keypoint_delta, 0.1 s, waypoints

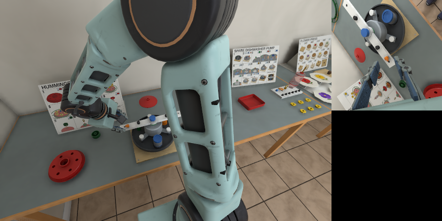R -195 494 411, 14 88 44, -10 46 -88, 46. Base. Camera 727, 0 71 70, 100 0 0

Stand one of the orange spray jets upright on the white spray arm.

R492497510533504483515500485 B499500500
